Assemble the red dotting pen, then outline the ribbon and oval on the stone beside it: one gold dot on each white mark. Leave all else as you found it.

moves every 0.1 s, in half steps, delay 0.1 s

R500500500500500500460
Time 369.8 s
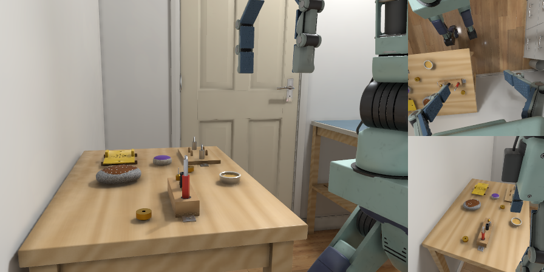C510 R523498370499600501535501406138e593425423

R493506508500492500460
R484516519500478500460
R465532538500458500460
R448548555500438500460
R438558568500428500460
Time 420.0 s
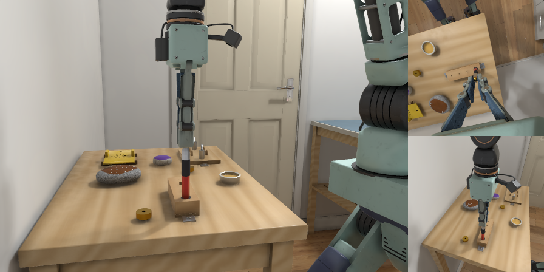C510 R491525393500600500520500402011e573431415

R500488500
R500480500
R499486502
hold
R500500500
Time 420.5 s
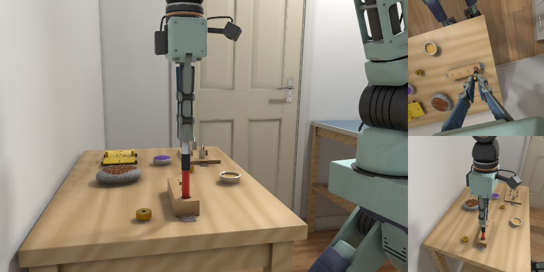C510 R491522394500600500520500402011e573431416

hold
hold
hold
R500506500
R500512500
R500514500
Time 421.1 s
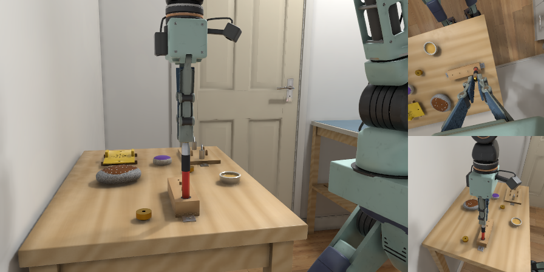C510 R491523393500600500520500402011e573431415

R500512500
hold
R500502500
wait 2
R500502500500500500529
hold
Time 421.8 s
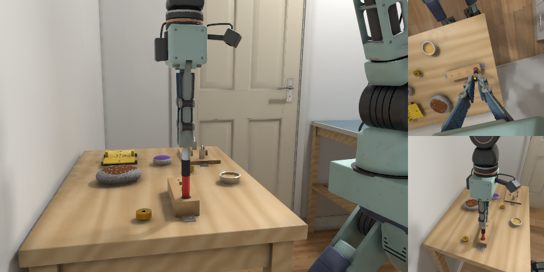C510 R491525393500600500520500402011e573431415

hold
hold
hold
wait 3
R499500502
R497500503 B499501500
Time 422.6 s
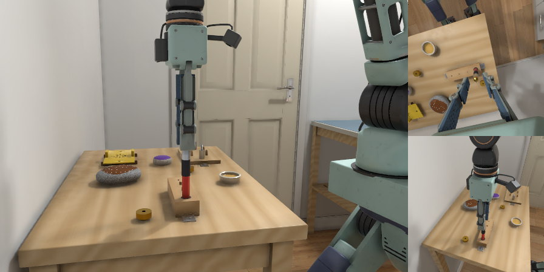C510 R491525393500600500520500402040e573431415

R495500502 B499502500
R494500504 B498503500
R491500505 B497505500
R490500509 B496506500
R488500508 B496507500
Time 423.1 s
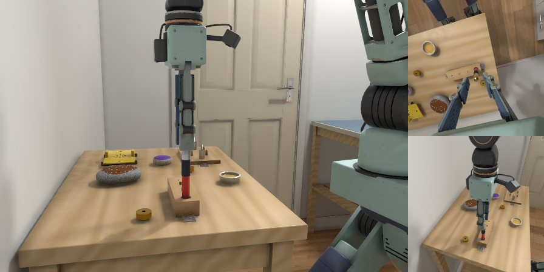C510 R491525394500600500520500402040e573431414

R487500512 B496507500
R484500513 B495508500
R482500512 B494509500
R482500512 B493510500
R481500516 B493511500
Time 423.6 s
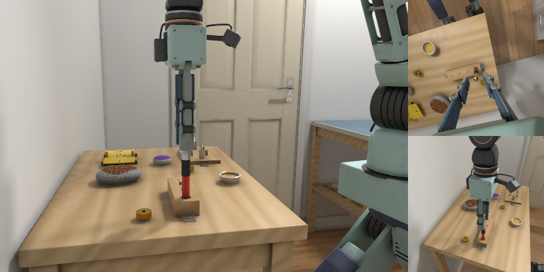C510 R490525394500600500520500402040e574433410

R478500517 B493511499
R476500516 B492512499
R475500518 B492513500
R477500519 B492513500
R475500518 B492513500
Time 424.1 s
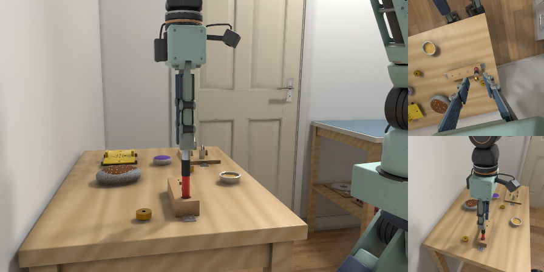C510 R491525394500600500520500402040e575435406

R473500519 B491514500
R473500519 B491515500
R473500519 B491514500
R474500522 B491514500
R474500522 B491514500
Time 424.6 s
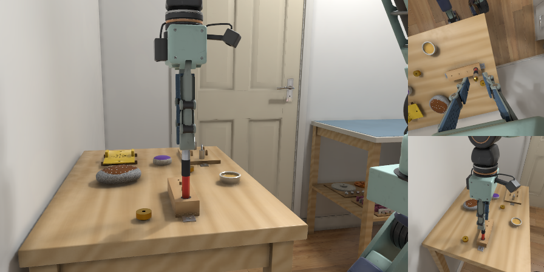C510 R490525394500600500520500402040e576438402

R475500518 B491514500
R473502519 B491514500
R475500520 B491513499
R475500518 B492513499
R476500516 B492512500
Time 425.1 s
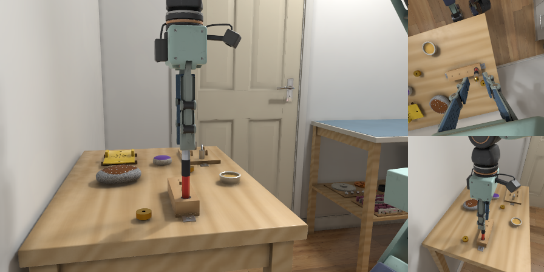C510 R491525394501600500520500402040e577442398

R477500514 B492512500
R481500516 B493511500
R481500516 B494511500
R480500513 B494510500
R484500513 B494509500
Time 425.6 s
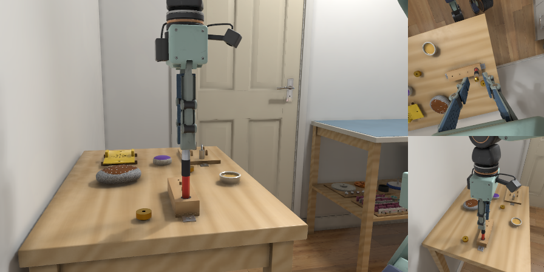C510 R491525394500600500520500402040e578446394

R487500512 B494508500
R487500510 B495507500
R488502508 B496506500
R489500506 B497505500
R493500506 B498504500
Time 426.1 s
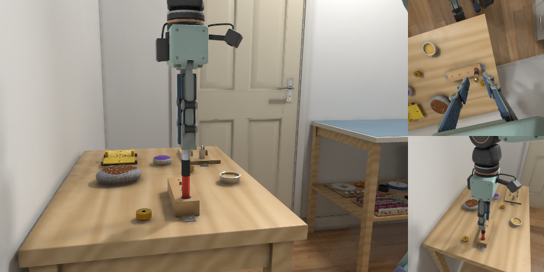C510 R491525394500600500520500402040e579449393

R496500505 B498503500
R497500503
hold
hold
hold
